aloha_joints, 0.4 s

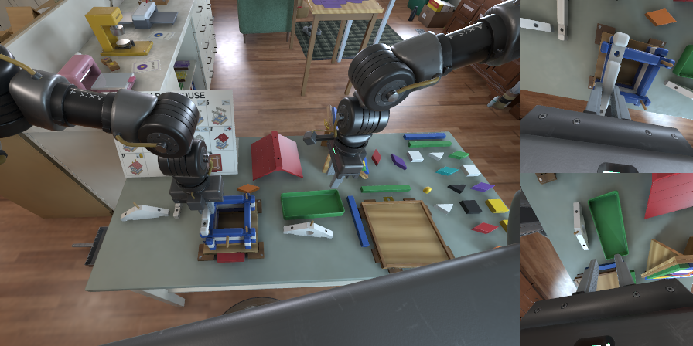R joints 112 39 -124 129 -64 1 -85, 415 -276 202, 0 0 -100, 99 -17 0, 30. L joints 97 8 -110 115 -70 -2 5, 417 66 160, 0 -1 -100, -17 -99 1, 17. Torso joints 786. Base. Head -12 54. Camera 122 -15 693, 58 -12 -81, -21 -98 0
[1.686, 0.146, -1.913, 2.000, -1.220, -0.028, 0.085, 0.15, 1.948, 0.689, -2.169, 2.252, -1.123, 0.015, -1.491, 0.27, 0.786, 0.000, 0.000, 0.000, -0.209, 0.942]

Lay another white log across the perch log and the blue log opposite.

[1.664, 0.145, -1.926, 1.989, -1.213, -0.051, 0.075, 0.08, 1.948, 0.689, -2.169, 2.251, -1.123, 0.015, -1.491, 0.27, 0.786, 0.000, 0.000, 0.000, -0.209, 0.942]
